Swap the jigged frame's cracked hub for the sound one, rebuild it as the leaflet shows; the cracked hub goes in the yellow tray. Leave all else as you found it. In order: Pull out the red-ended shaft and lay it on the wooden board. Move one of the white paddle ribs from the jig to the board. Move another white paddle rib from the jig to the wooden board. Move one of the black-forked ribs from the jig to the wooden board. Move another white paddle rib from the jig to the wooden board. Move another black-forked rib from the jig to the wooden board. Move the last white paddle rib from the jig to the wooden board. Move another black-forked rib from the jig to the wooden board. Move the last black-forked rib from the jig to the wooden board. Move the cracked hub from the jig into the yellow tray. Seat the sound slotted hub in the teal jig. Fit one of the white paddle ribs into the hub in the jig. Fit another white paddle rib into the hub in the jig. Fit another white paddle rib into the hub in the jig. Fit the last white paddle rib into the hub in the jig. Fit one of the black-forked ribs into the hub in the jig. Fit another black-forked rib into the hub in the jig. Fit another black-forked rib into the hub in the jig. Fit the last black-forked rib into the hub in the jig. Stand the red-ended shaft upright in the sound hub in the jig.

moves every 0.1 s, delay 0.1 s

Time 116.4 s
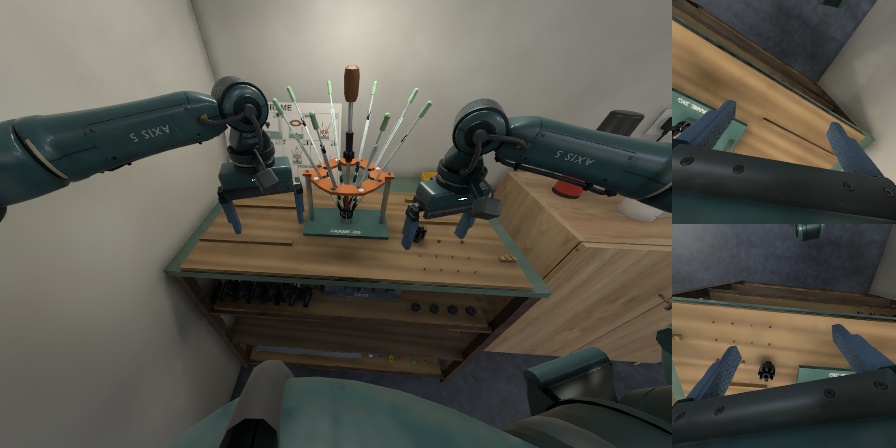C541 R546581331500600499403500474110e612537298 L466576337500600500403500475110e406527290 E485541

hold
L503499497501500500500
L508496492503501500500
L516491485506501498500
L524486479508500497500
L529480474506496495500
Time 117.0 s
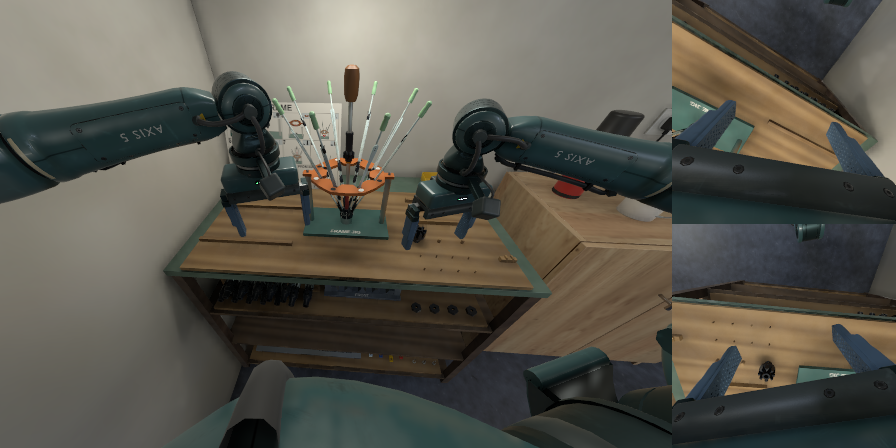C541 R546581331500600499403500474110e613537298 L472572331503600508403505476110e405525289 E485541

L534475472502491493500
L534474472498488492500
L531476472496487493500
L524481477496489495500
L517487483496492497500
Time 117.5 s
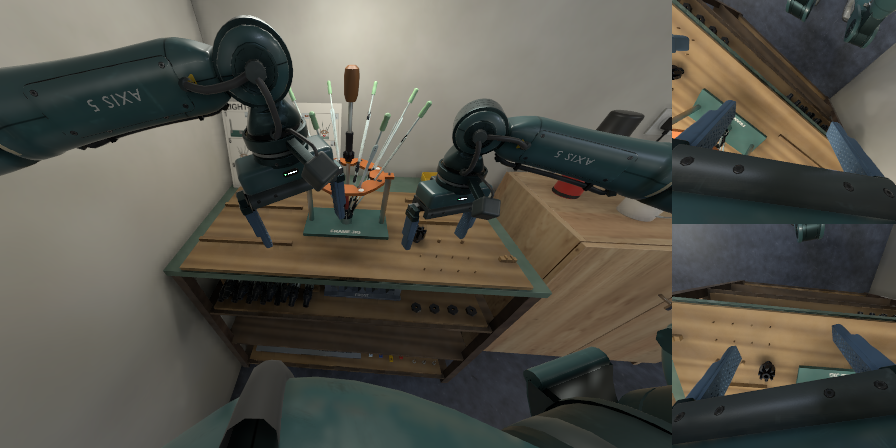C541 R546581331500600499403500474110e612537298 L489559316513599508411515457110e410518290 E485541

L509493490497496498500
hold
hold
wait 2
R500498500 L500498500
R500492500e500492500 L500492500e500490499
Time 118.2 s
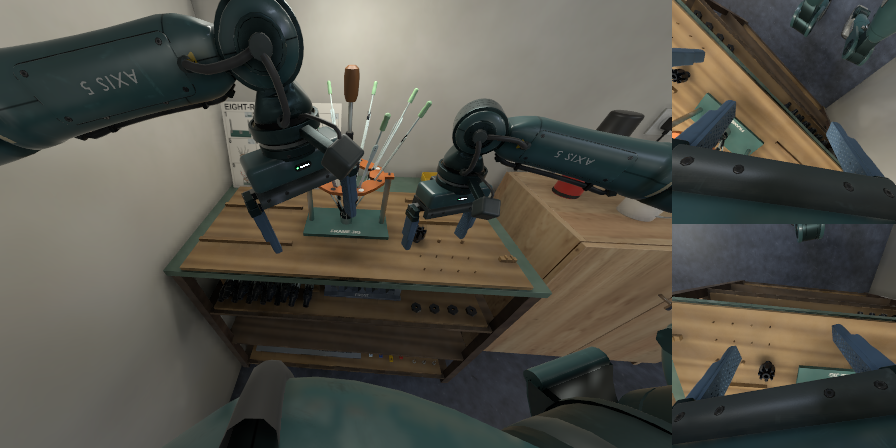C541 R546581331500600499403500474110e612537298 L491557314514599506413516453110e412517290 E485541

R500484500e500484500 L500484500e500482499
R500478500e500480500 L500477500e500478499
R500476500e500480501 L500476500e500479500
R500477500e500479500 L500477500e500478500
R500479500e500478500 L500479500e500478500
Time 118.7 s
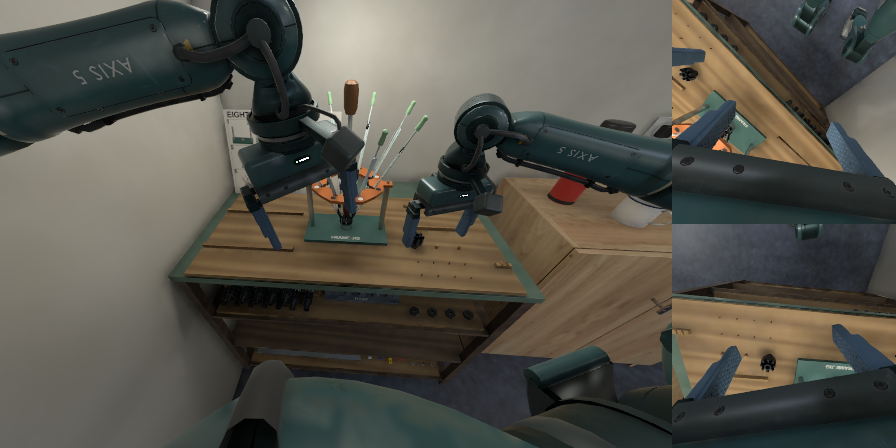C541 R546579332500600499403500474110e612535298 L491556314515599506413516453110e412515290 E485541

R500479500e500478500 L500479500e500479500
R500479500e500479500 L500479500e500479500
R500480500e500480500 L500480500e500480500
R500481500e500480500 L500481500e500480500
R500483500e500481500 L500483500e499481500
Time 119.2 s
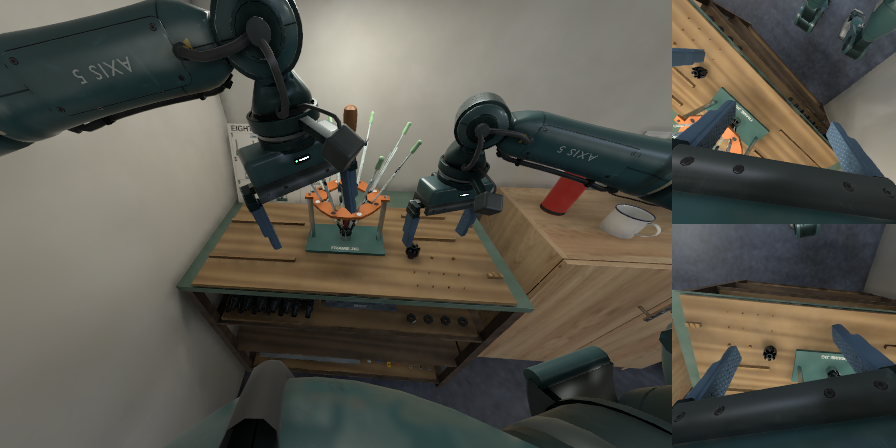C541 R546579332500600499403500474110e612535298 L491555314514599506413516453110e412515290 E485541

R500488500e501483499 L500488500e499484501
hold
R500499500
hold
hold
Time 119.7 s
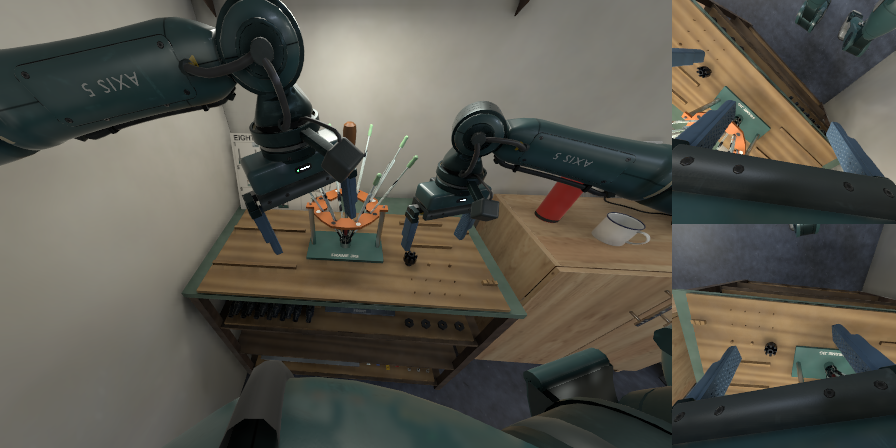C541 R546582331500600499403500474110e612537298 L491558314514599506413515453110e412517290 E485541

hold
hold
R500500500 B502497496
B505491491
B508485485
